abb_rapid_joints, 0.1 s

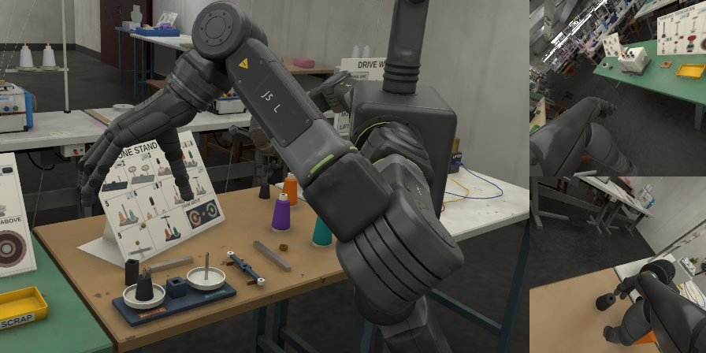R joints 82 77 -118 62 -116 61 -75, 327 -748 89, 0 1 -100, -22 -98 -1, 58, tips 15 10 124, 24 83 126, 6 83 125, -10 40 66, -21 39 59. L joints 115 91 -74 121 84 -99 43, 331 431 453, 0 -1 -100, -96 -29 0, 96, tips 15 12 123, 21 -106 124, 4 -106 125, -13 -107 122, -28 -104 102. Torso joints 380. Base. Camera 93 1070 711, 12 -94 -32, -99 -15 7
T_ROB_R: MoveAbsJ [82.2,77.4,-117.6,62.3,-116.0,61.3,-74.8], vmax, fine, tool0;
T_ROB_R: g_MoveTo 58.0;
T_ROB_R: Set_thumb [14.6,10.0,124.4];
T_ROB_R: Set_index [23.7,82.8,125.9];
T_ROB_R: Set_middle [6.1,83.1,125.4];
T_ROB_R: Set_ring [-9.7,39.9,66.0];
T_ROB_R: Set_little [-21.4,38.8,59.4];
T_ROB_L: MoveAbsJ [114.6,90.8,-73.9,120.9,84.1,-99.2,43.3], vmax, fine, tool0;
T_ROB_L: g_MoveTo 96.0;
T_ROB_L: Set_thumb [15.0,12.0,123.1];
T_ROB_L: Set_index [21.1,-105.7,124.2];
T_ROB_L: Set_middle [4.0,-106.2,125.3];
T_ROB_L: Set_ring [-12.6,-106.9,121.5];
T_ROB_L: Set_little [-28.1,-104.4,102.2];
Set_torso [379.5];
Set_base [0.0,0.0,0.0];

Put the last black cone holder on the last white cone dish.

T_ROB_R: MoveAbsJ [79.5,76.5,-117.3,55.7,-113.3,55.2,-81.1], vmax, fine, tool0;
T_ROB_R: g_MoveTo 58.1;
T_ROB_R: Set_thumb [14.7,10.1,124.4];
T_ROB_R: Set_index [23.7,83.0,125.9];
T_ROB_R: Set_middle [6.1,83.0,125.3];
T_ROB_R: Set_ring [-9.8,39.9,66.0];
T_ROB_R: Set_little [-21.2,38.9,59.4];
T_ROB_L: MoveAbsJ [114.6,90.8,-73.9,120.9,84.1,-99.2,43.2], vmax, fine, tool0;
Set_base [-0.1,-0.1,0.0];
